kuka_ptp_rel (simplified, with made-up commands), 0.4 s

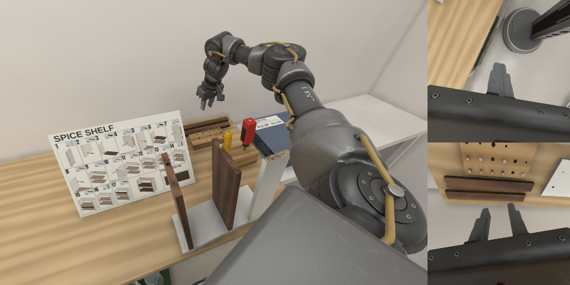R joints 101 49 -103 57 -72 4 103, 665 -545 193, 33 -3 -94, 8 100 -1, 32. L joints 149 59 -122 123 -72 46 -120, 384 320 360, -4 -34 -94, -99 15 -1, 0. Torso joints 781. Base. Head -44 42. Camera 110 -58 624, 54 -52 -67, -69 -72 0

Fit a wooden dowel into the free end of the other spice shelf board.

R: PTP_REL {A1 -4.61, A2 -1.00, A3 0.69, A4 -0.31, A5 3.89, A6 -1.00, A7 0.50}
R: GRIP(21.9)
L: PTP_REL {A1 -0.08, A2 -0.10, A3 -0.02, A4 -0.13, A5 0.03, A6 -0.01, A7 -0.05}
L: GRIP(0.3)
